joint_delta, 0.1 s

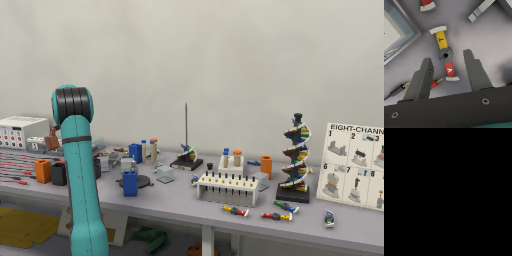R joints -59 13 92 -13 70 -110, 484 617 72, 23 -2 -97, -11 -99 0, 43. Base. Camera -493 -777 590, 78 57 -25, 58 -81 -1

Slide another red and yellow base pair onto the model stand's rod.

R499502500499493484500 B500500500
